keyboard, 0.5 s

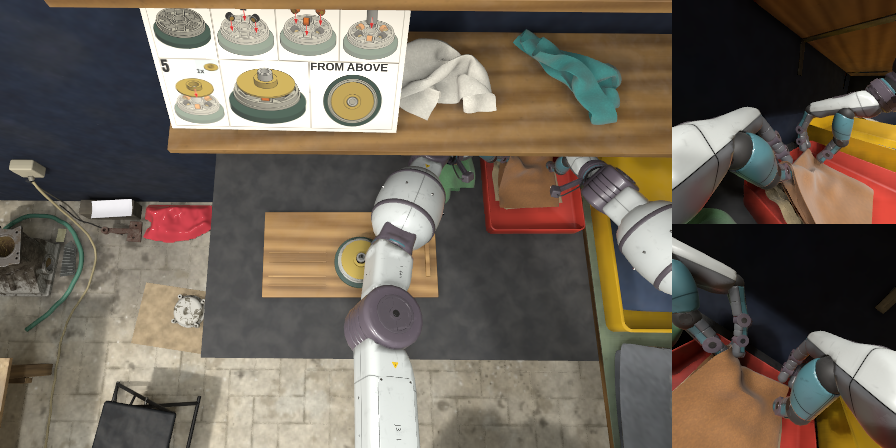R 563 1154 491, 0 98 22, 0 -22 98, 27, tips 21 34 153, 30 81 154, 6 82 154. L 447 1144 493, 72 68 -11, -47 36 -80, 0, tips 21 -48 154, 30 -67 155, 6 -65 154. Base. Camera 1209, 0 97 26, 100 0 0

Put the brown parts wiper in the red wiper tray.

R> a1 r25 w2 i8 z6 thumb 0 -1 0 index 0 1 0 middle 0 1 0 L> d1 s2 z14 thumb 0 11 0 index 0 -10 0 middle 0 -9 1
